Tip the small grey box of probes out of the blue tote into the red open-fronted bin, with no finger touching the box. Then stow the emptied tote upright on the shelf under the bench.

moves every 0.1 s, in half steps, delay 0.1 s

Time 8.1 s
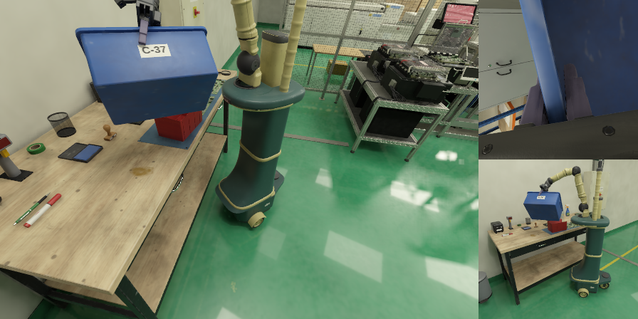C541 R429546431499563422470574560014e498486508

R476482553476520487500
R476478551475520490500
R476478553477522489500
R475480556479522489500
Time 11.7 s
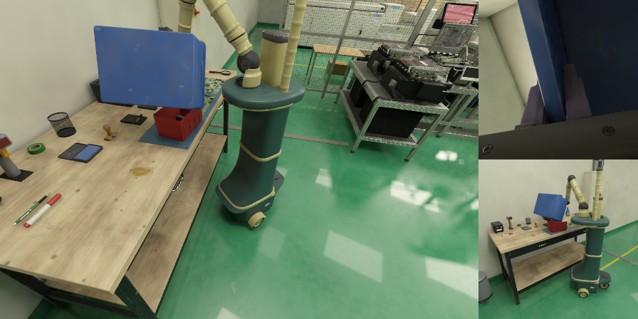C541 R410553500461465414500593463013e463501537

R511458452522494499500e564462492
R513456429522490499500e565462473
R516462409520486499500
R519474396518484499500
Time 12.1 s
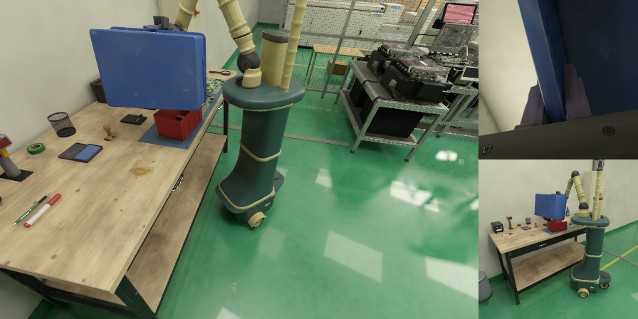C541 R412546485468488406502599487013e479491531

R525484393516482500500
R528492396515482500500
R532488399513482501500
R535480401513482501500
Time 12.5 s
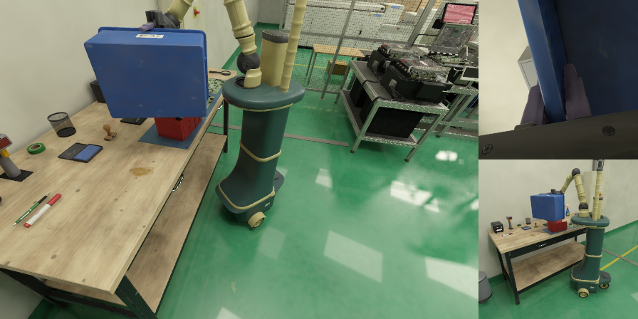C541 R418545462481505402501600505013e487488523

R539476401513482503500
R542478403513482503500
R546482404513480503500
R551484407514480505500
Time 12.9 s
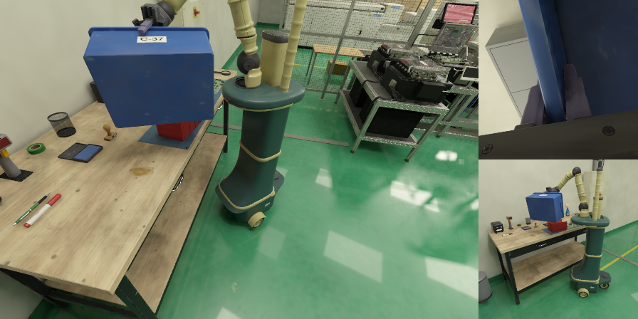C541 R427542440495520402496598520013e492486517

R556486410514480505500
R561488415514480507500
R568494419517480508500
R571496422517480508500
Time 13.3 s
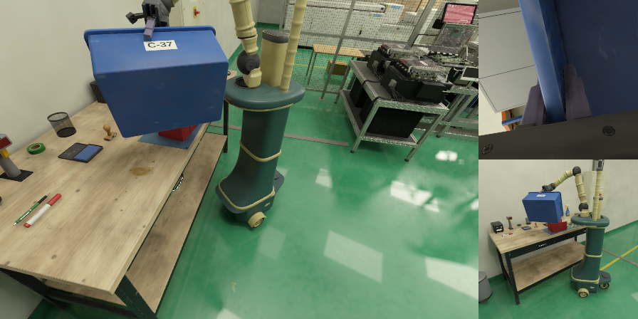C541 R438541422507533406487594532013e495485514

R576500425517480508500
R579504431517480510500
R583506438517478512500
R589508445517478512500
